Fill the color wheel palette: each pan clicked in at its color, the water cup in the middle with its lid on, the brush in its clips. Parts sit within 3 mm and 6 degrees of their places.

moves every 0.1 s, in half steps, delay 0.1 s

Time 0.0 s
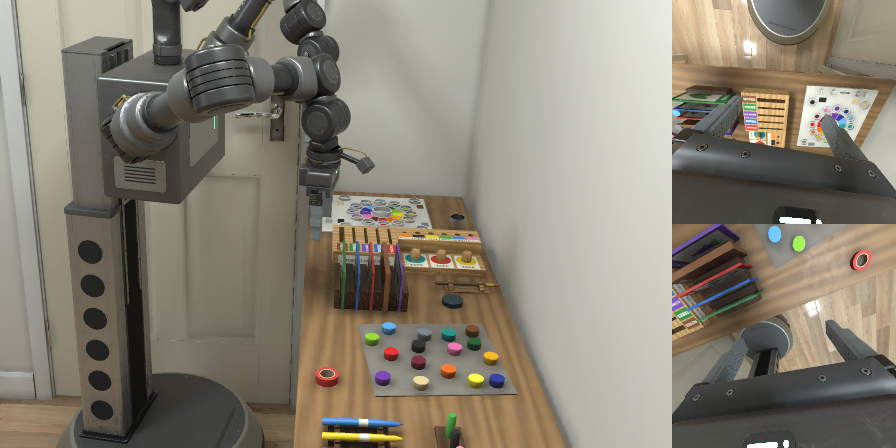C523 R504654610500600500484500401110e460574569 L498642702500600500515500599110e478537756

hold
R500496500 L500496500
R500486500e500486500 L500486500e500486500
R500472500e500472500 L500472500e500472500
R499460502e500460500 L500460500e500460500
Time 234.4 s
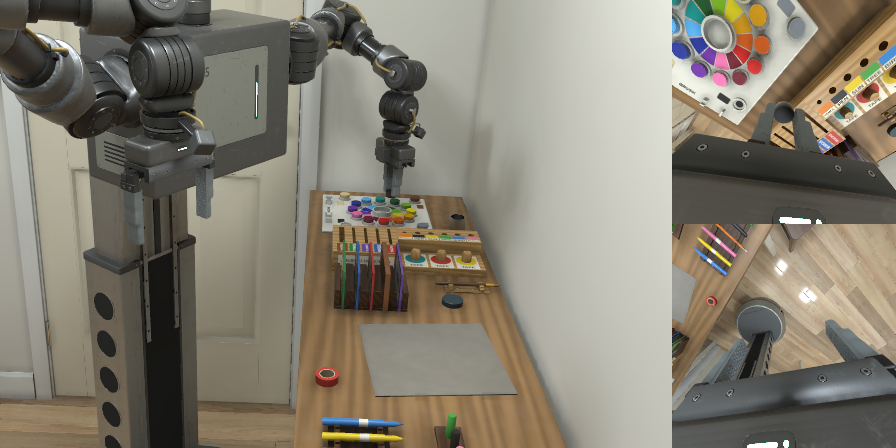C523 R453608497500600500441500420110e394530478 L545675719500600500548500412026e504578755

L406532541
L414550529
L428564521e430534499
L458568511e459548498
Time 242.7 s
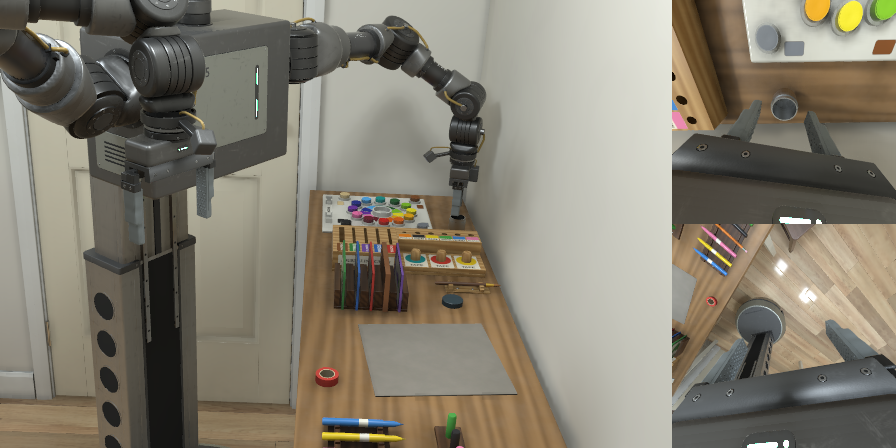C523 R453608497500600500441500420110e394530478 L592691736500600500524500597061e542585738

hold
hold
L506502501
L513506501
L512514500
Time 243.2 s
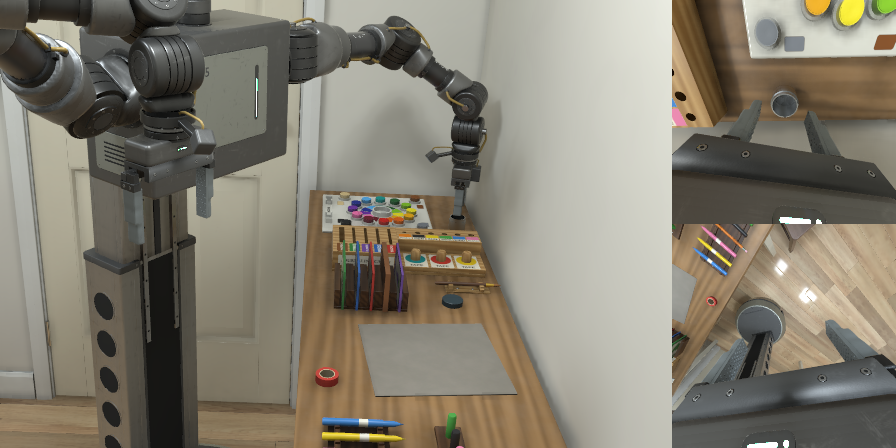C523 R453608497500600500441500420110e394530478 L594691736500600500524500597061e543585737

L504522500
L499530502
L499536502
L500534500
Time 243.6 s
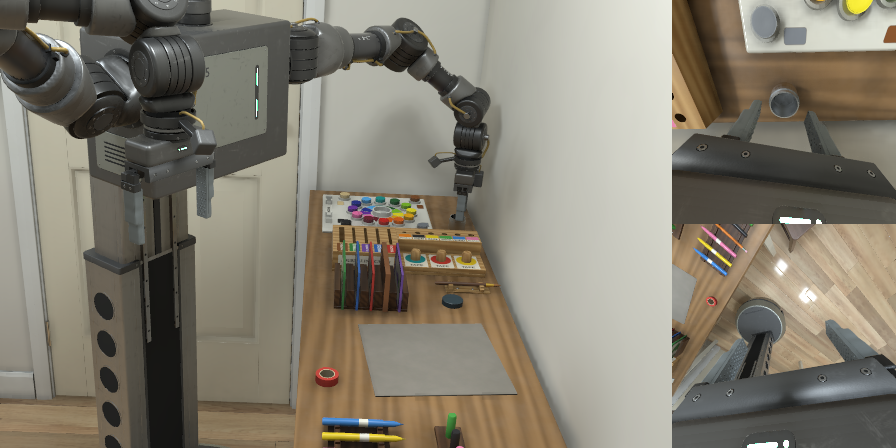C523 R453608497500600500441500420110e394530478 L595696736500600500524500597061e547586734

L500530500
L500520500e505514492
L500512500
L497506501
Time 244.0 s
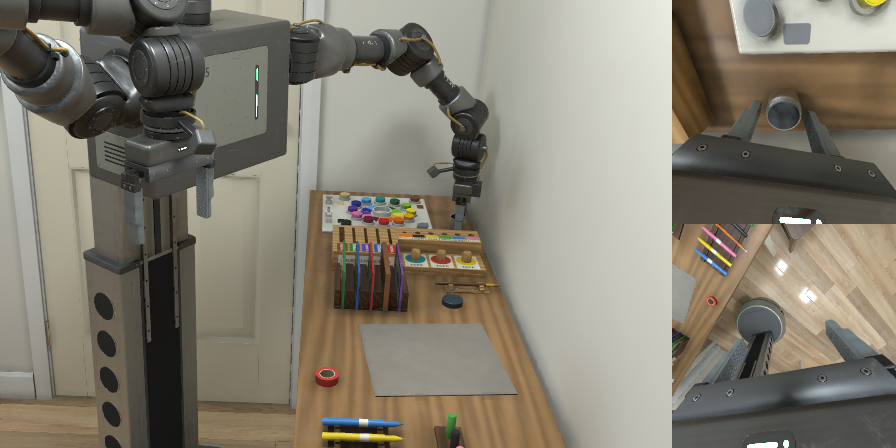C523 R453608497500600500441500420110e394530478 L595702736500600500524500597061e550588731

hold
hold
L500498500500500500460
L500498500500500500460
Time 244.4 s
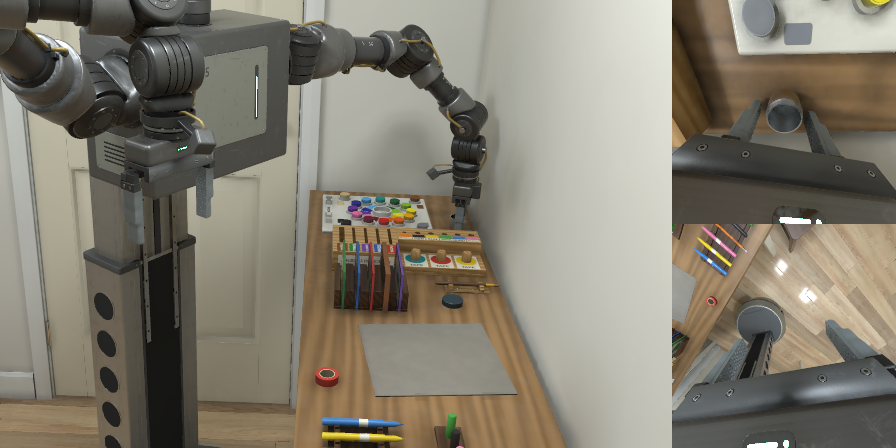C523 R453608497500600500441500420110e394530478 L595703736500600500524500597061e550589731

L500500500500500500460
L500500500500500500460
L500500500500500500490
L500500500500500500490
L500500500500500500490
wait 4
L500488500
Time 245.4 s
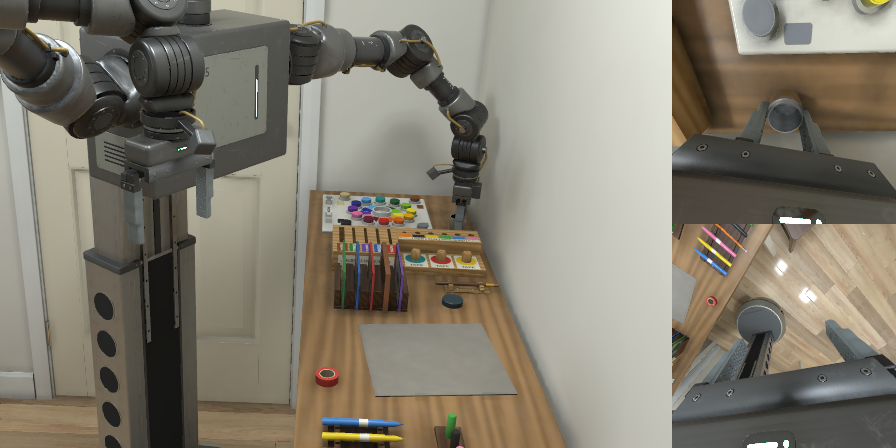C523 R453608497500600500441500420110e394530478 L595703736500600500524500597042e550589731

L499470502
L490446505
L474430507
L443442519
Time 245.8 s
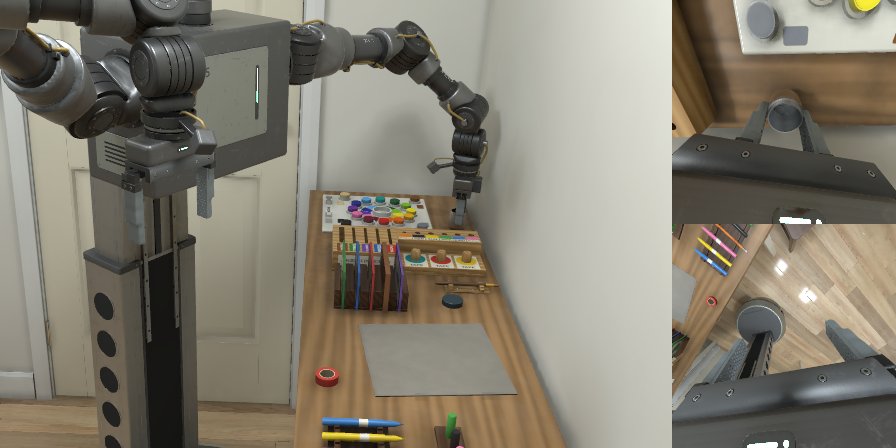C523 R453608497500600500441500420110e394530478 L595697736500600500524500597042e546586734

L414464532499502502500
L400486539
L400496539
L399500538
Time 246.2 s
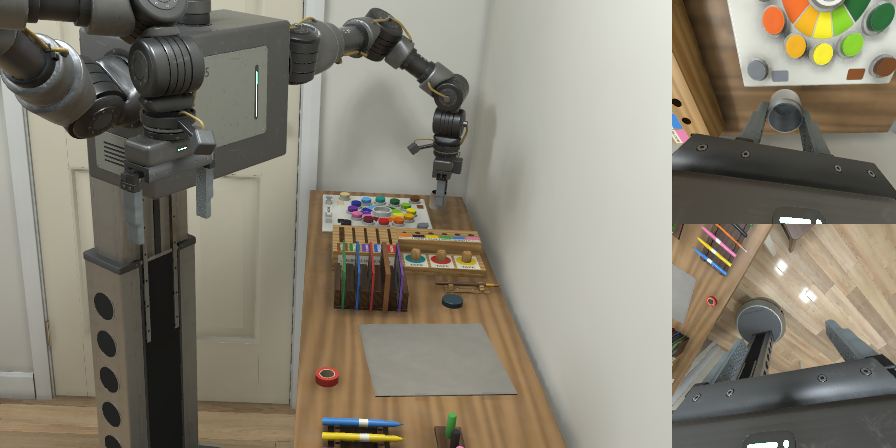C523 R453608497500600500441500420110e395530478 L579688742500600500525500597042e530582746

L399500538e413484533
L399500538500502500500e411484529
L405502535e421486521
L420508530e437490515
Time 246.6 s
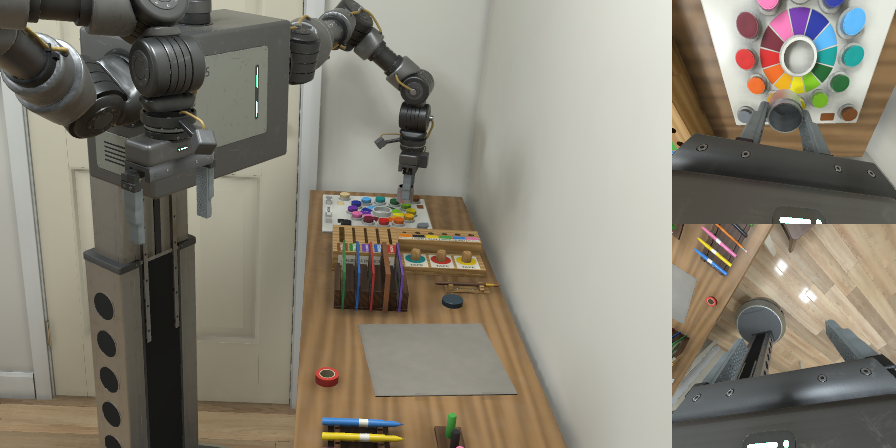C523 R453608497500600500441500420110e395530478 L558688750500600500525500597042e512578753

L440516521
L469520512
L491518504
L502512501
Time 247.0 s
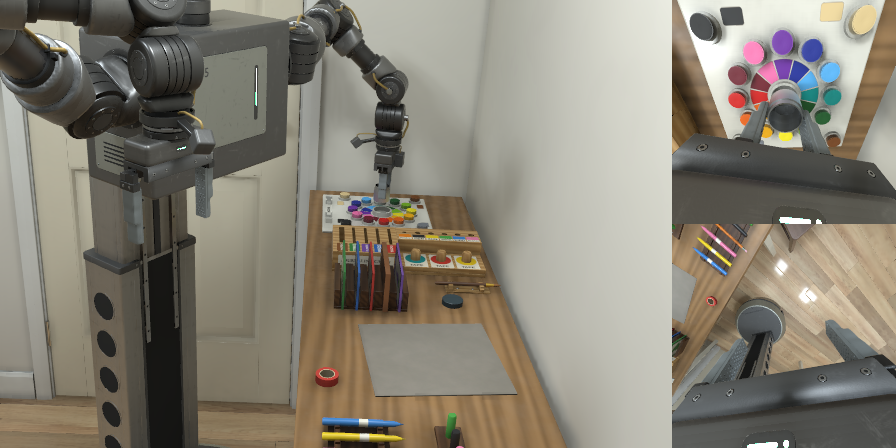C523 R453608497500600500441500420110e394531478 L545691755500600500526500597042e502577756

L500508500
hold
hold
hold
